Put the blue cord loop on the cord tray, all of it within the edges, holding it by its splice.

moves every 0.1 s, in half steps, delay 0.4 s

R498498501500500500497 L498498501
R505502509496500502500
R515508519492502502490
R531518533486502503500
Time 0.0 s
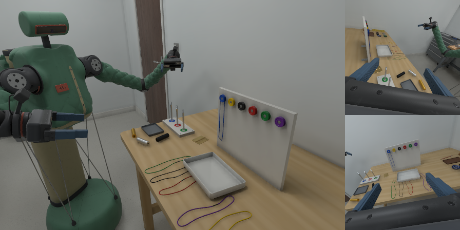C523 R438565386587525541543501410110e299635384 L499566570493526404400499507110e432620702

R547528550480502504491
R557534560476504506500
R563538566474504507492e554492494 L496498502
R565540567472504508500e564496497
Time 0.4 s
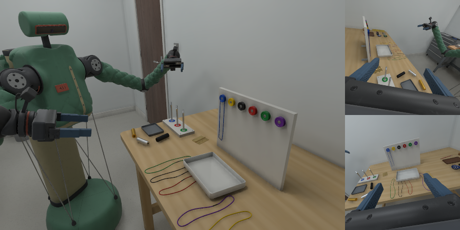C523 R441567388587528540542498409100e299634383 L499566570493526404400499507110e432620702

R565538567472504508492e571498501
R564538568471504509500e576498502
R566540569471504509492e583502508
R564538565472504508500e586504513
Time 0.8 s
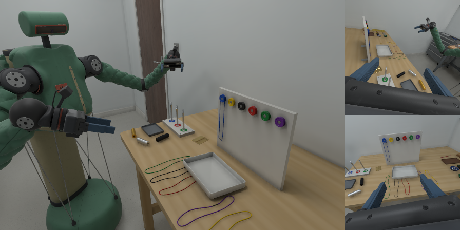C523 R454575401587538532541483410083e306632382 L499566570493526404400499507110e432620702

R565538567472504508492e589506518
R562538565472504506500e589506523 L497496499
R563538566472504506491e592506528
R563538564472504508500e594506531
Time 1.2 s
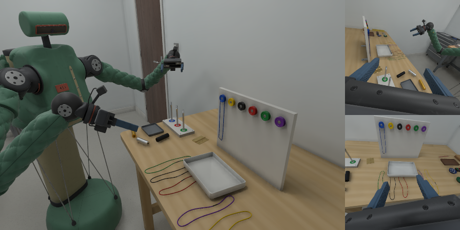C523 R469584416585549520540467414067e321631382 L499566570493526404400499507110e432620702

R565536567472506508492
R563536564472506508500
R563536564472504508492
R564536565472504508500
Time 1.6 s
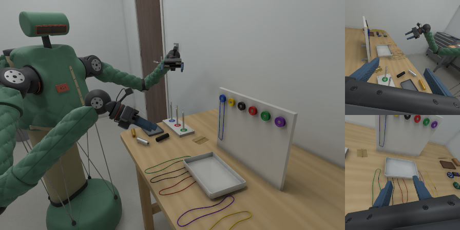C523 R483593430582556507539452422050e339632386 L499566570493526404400499507110e432620702

R562534565472504508492
R563534566470504507500
R564536565470504507493
R563536564474504507500e583472542
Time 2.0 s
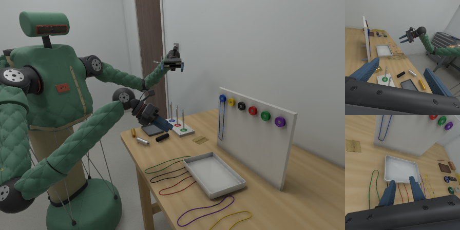C523 R498601444579561492540439432034e359632394 L499566570493526404400499507110e433620702

R565536563477504503497e581438520
R566540555477502499500e576416507
R567542548479502495500e574394499
R564544543484502491500e575372496
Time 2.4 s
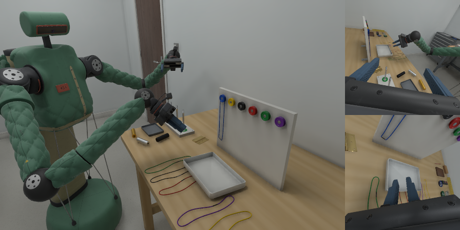C523 R512609458575562476542428445019e377630403 L499566570493526404400499507110e433620702

R562542535488500486500e574354499
R556544529492500486500e574352515
R558544528493500483500e582346538
R556542524493500483500e586356563
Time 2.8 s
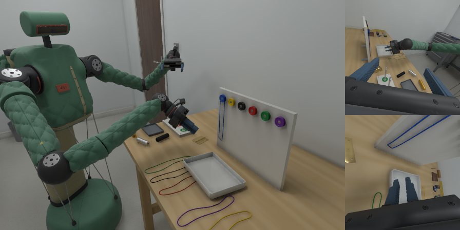C523 R527619470575556464540419456016e393613405 L499566570493526404400499507110e432620702

R543532518493498488500e568394563
R526520511496498493500e546438552 L496496500
R511510503e528474535
hold
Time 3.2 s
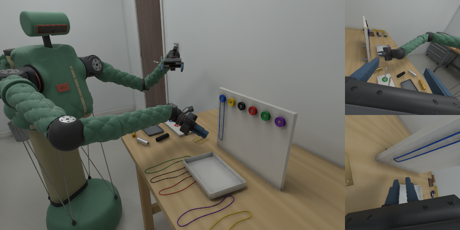C523 R540629477581543460529412463016e409581408 L499566570493526404400499507110e432619702

hold
L497496499
R498496501500500500500
hold
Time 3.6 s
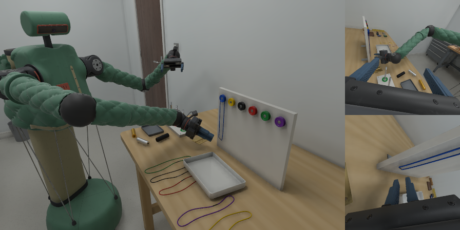C523 R546634479583538459524409465016e418564417 L498566570493526404400499507110e432619702

R504498500
R520502499
R531504499
R534504500 L498498501
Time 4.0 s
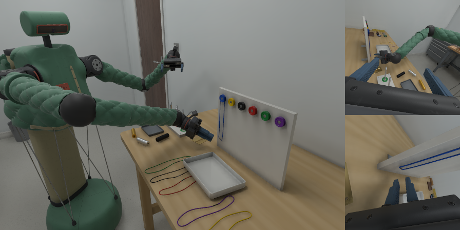C523 R546634479583538459525410465016e418564417 L499566570493526404400499507110e432619702

R530502500
R522500499 L496496500
R513498500
hold
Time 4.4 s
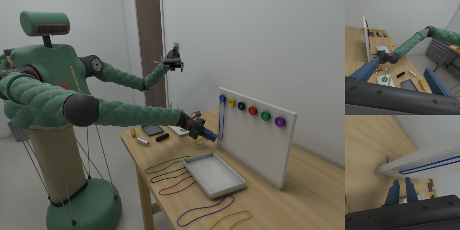C523 R552635479583538459525410465016e421566421 L499566570493526404400499507110e432619702

hold
R497496499502500499484
R498498501
hold
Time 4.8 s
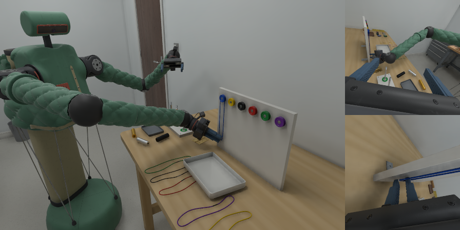C523 R556636479583538459525410465016e422567423 L499566570493526404400499507110e432619702

hold
hold
hold
hold
hold
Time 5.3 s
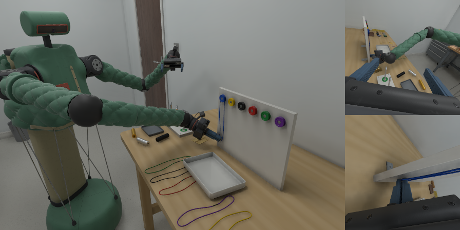C523 R556636479583538459524410465002e422567423 L499566570493526404400499507110e432619702

R484488491
R468480483501500502500
R454470477502498504500e481480469
R447464476503498505500e477470465
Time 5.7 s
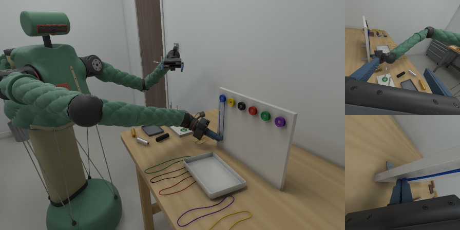C523 R556636479583538459524410465002e422567423 L499566570493526404400499507110e432619702

R445448473505500509500
R444430471507500512500
R446420472508498516500
R446410472509498518500e460434460
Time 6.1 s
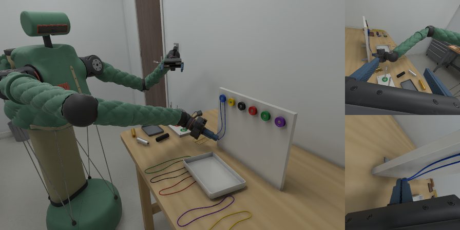C523 R550633476583540460526410464002e418564417 L499566570493526404400499507110e432619702

R450406475510498519500e461430466
R454404477510498519500e462434471
R459400479510498519500e464438476
R465396480510498519500e467442481
